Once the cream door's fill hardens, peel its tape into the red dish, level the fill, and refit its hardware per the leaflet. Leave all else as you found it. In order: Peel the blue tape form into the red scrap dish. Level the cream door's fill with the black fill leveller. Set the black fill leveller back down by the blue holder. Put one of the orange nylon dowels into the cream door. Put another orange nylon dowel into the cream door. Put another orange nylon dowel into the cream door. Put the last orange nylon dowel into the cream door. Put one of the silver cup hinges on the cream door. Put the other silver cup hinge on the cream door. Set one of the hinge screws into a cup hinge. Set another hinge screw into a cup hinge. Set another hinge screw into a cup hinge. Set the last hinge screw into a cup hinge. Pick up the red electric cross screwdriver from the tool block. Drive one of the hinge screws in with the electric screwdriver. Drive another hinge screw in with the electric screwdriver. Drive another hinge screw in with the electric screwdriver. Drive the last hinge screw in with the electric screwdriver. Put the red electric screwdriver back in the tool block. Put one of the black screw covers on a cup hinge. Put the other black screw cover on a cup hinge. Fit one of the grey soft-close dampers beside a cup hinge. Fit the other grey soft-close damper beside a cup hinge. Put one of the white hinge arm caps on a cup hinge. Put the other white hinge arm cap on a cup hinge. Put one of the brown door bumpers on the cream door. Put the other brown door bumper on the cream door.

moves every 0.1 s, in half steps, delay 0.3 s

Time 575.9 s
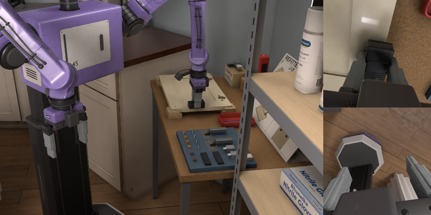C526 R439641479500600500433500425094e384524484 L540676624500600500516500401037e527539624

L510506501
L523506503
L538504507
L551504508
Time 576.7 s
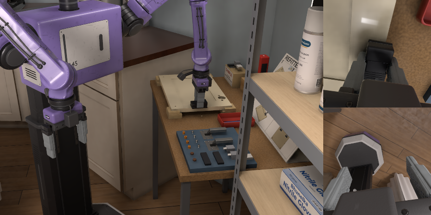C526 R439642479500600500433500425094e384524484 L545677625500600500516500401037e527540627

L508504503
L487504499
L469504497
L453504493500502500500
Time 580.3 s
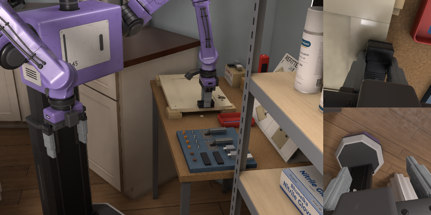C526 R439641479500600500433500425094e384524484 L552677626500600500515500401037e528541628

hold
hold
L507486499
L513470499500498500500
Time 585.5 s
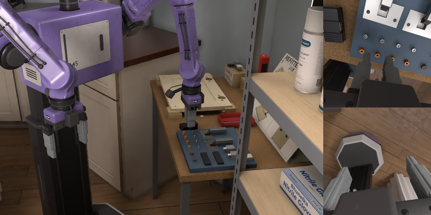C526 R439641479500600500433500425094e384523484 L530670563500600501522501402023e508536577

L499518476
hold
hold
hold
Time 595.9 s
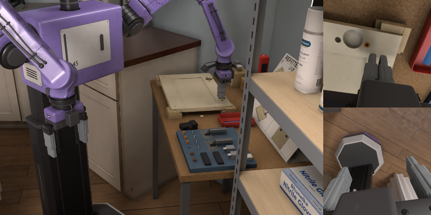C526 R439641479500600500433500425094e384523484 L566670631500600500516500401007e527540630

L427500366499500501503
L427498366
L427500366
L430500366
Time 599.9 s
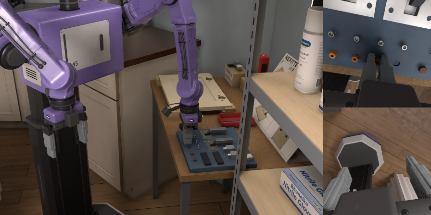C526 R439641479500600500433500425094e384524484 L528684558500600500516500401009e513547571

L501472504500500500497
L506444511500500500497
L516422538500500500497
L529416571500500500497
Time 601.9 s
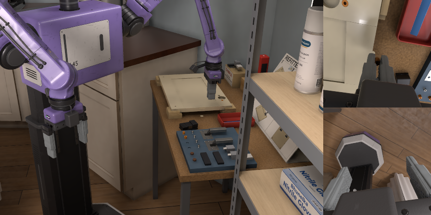C526 R439642479500600500433500425094e384524484 L558667628500600499516499401009e523536633

L540538602501500499497
L524550564501500499497
L513544530501500499497
L506528511501500499497
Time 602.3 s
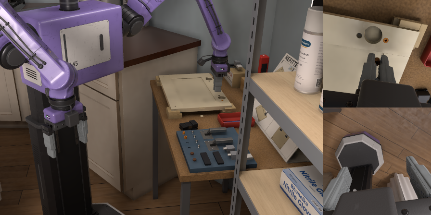C526 R439641479500600500433500425094e384524484 L567669649500600499515499401009e524543645

L503512503501500499497
L500502500500500500497
L500500500500500500500
hold
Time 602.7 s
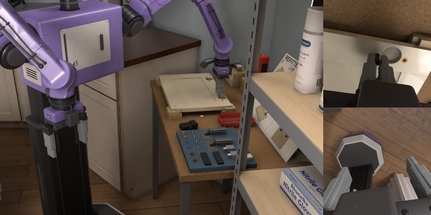C526 R439641479500600500433500425094e384524484 L569675655500600500515500401009e526548648

hold
L500504500
L499506499
L499508499
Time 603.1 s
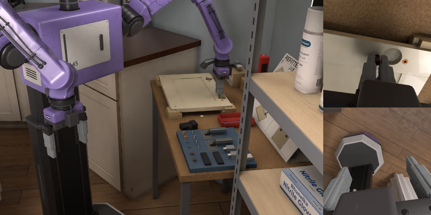C526 R439641479500600500433500425094e384524484 L569675655500600500515500401009e526549648

L500510500
L500510500500500500497
L500510500500500500497
L500508500500500500497
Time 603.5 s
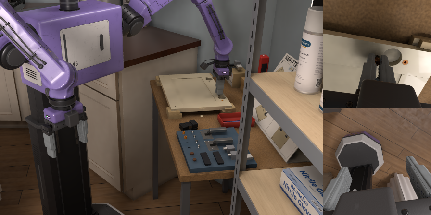C526 R439641479500600500433500425094e384524484 L569676655500600500515500401009e526549648

L500508500500500500497
L500506500500500500497
hold
hold
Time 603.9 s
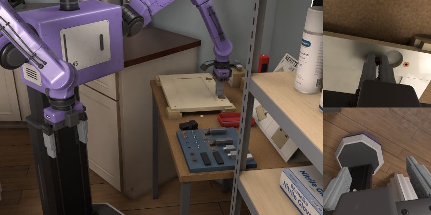C526 R439641479500600500433500425094e384524484 L569678655500600500515500401009e527550648

hold
L500500500500500500510
L500498500500500500507
hold
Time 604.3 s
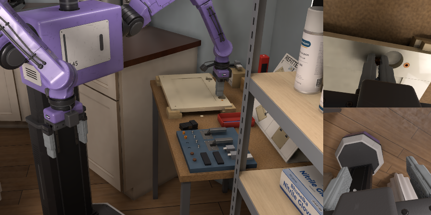C526 R439641479500600500433500425094e384524484 L569678655500600500515500401009e527551648

hold
hold
hold
hold
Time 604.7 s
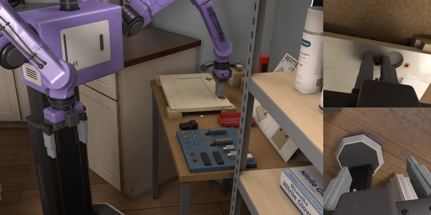C526 R439641479500600500433500425094e384524484 L569678655500600500515500401016e527551648

L500492500
L500484500
L499482499
L499486499
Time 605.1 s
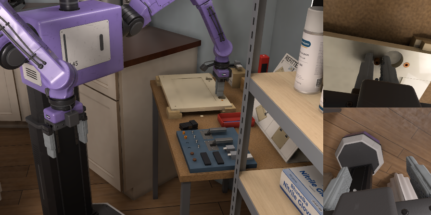C526 R439641479500600500433500425094e384524484 L569678655500600500515500401016e527550648

hold
hold
hold
L500500500500500500484
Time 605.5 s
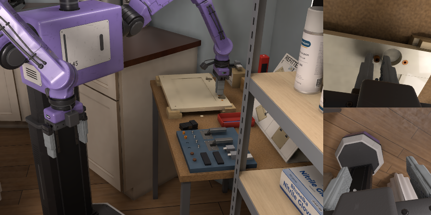C526 R439641479500600500433500425094e384524484 L569675654500600500515500401016e526549647

L500498500
hold
hold
L500502500
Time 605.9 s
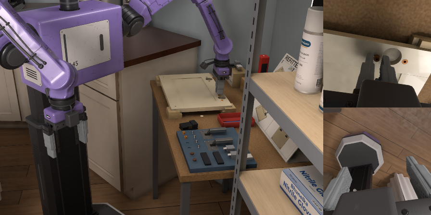C526 R439641479500600500433500425094e384524484 L569675654500600500515500401000e526549647

L500508500
L500514500
L500516500
L500514500
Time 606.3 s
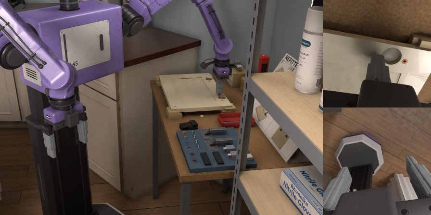C526 R439641479500600500433500425094e384524484 L569675654500600500515500401000e526549647

L500512500
L500514500
L500516500
L500518500
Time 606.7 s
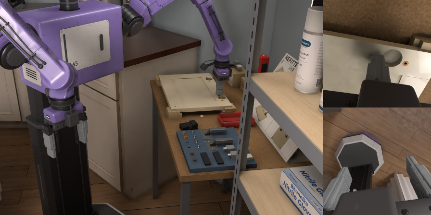C526 R439641479500600500433500425094e384523484 L569677654500600500515500401000e527550647

L500520500
L500522500
hold
hold
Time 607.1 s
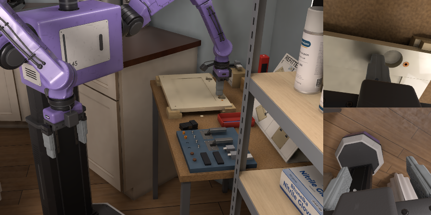C526 R438642479500600500433500425094e384523484 L569678654500600500515500401000e527551647

hold
L499488499
L496462493500500500510
L480446460500500500506
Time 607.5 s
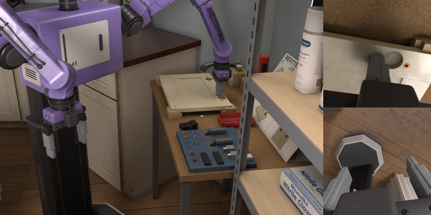C526 R438642479500600500433500425094e384524484 L569678654500600500515500401000e528551648

L462440422
L444456388500500500506
L436476369500500500507
L433492363
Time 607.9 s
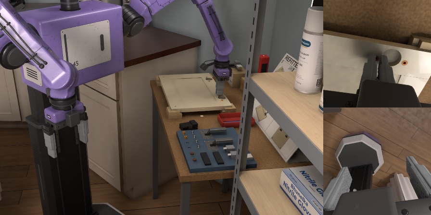C526 R439641479500600500433500425094e384524484 L568674652500600500515500401002e525545644

L433500363
L432500362
L430500360500500503505
L429498359
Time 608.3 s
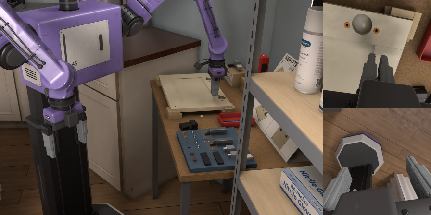C526 R439642479500600500433500425094e384523484 L559670633501600500515500401008e525537630

L429500359499500501503
L430500360
L430502360499500501503
L430500360
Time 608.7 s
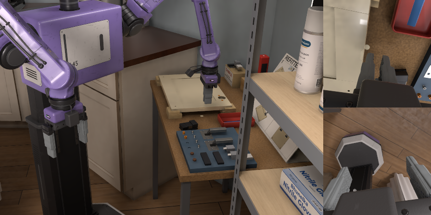C526 R439641479500600500433500425094e384523484 L548669612500600501515501401016e523534613

L430500360
L432502362
L436506366497500500503
L447520388
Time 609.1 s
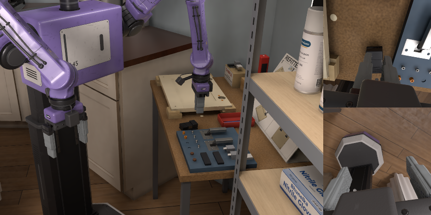C526 R439641479500600500433500425094e384523484 L538670590500600501515501401019e518533595

L462528417
L476528451
hold
hold
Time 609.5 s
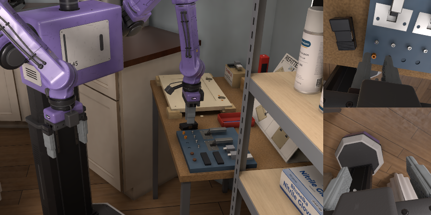C526 R439642479500600500433500425094e384523484 L528671571500600501515501401022e511535581

L500502497500500500500
hold
hold
hold
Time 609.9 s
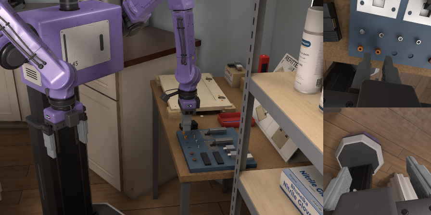C526 R439641479500600500433500425094e384524484 L526674567500600500515500401022e511537579

L501518499
L501536499
L501550499
L500552500
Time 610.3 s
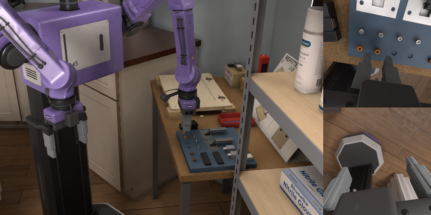C526 R439642479500600500433500425094e384524484 L526674567500600500516500401022e511538578

L500540500
L500526500
hold
L500506500
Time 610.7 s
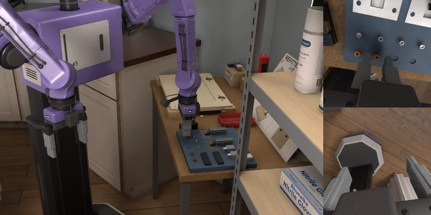C526 R439642479500600500433500425094e384524484 L527681567500600500516500401022e515544575

hold
L500500500500500500492
L500500500
hold
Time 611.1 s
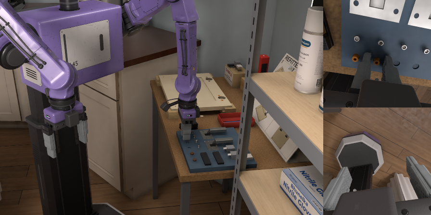C526 R439641479500600500433500425094e384524484 L526683567500600500515500401022e516546575

L500500500500500500494
hold
L500500500500500500497
hold
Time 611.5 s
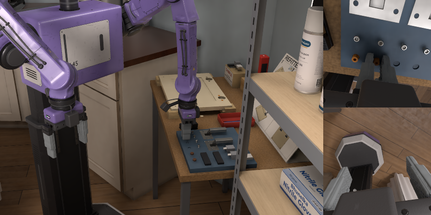C526 R439641479500600500433500425094e384524484 L527684567500600500515500401009e516546575

L500500500500500500497
L500500500500500500497
L500500500500500500497
L500500500500500500497
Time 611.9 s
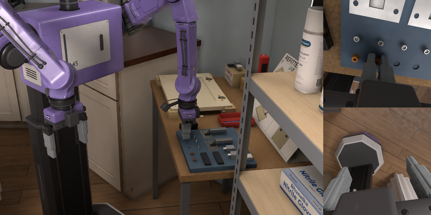C526 R439642479500600500433500425094e384524484 L527684567500600500515500401009e516546575

L500500500500500500497
L500500500500500500497
L500500500500500500497
L500500500500500500497
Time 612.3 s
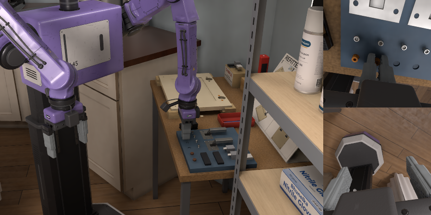C526 R439641479500600500433500425094e384524484 L527684567500600500515500401009e516546575

L499494501500500500497
L500472503500500500497
L501446510499500499497
L511424537499500499497
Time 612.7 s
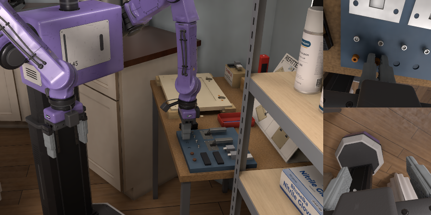C526 R439641479500600500433500425094e384524484 L527684567500600500515500401009e516546575

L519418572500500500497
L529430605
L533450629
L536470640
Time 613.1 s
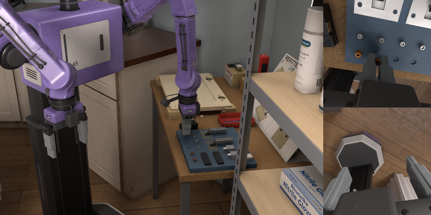C526 R439642479500600500433500425094e384524484 L527676569500600500515500401009e513537581

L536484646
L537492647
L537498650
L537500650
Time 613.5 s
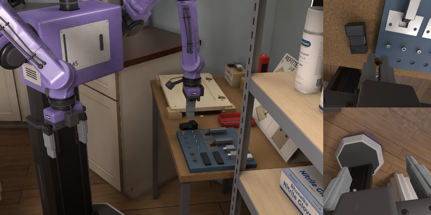C526 R439641479500600500433500425094e384524484 L533668588500600499515500401010e516531598

L539502651
L539502651
L539502651
L537502653503500500497
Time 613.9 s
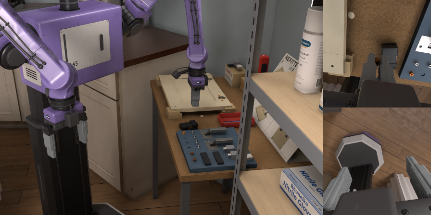C526 R439642479500600500433500425094e384524484 L539667610500600499515499401009e520530616

L537502653503500500497
L537500653503500500497
L537500653501500501497
L537500653501500501497e488530578
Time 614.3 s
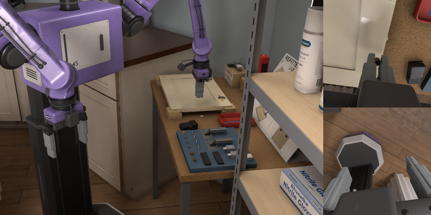C526 R439642479500600500433500425094e384524484 L545667632500600499515499401009e519532633

L537502653501500499497e497532559
L539502651501500499500e507536544
L540500650e514540534
L540498650501500499497e521546530
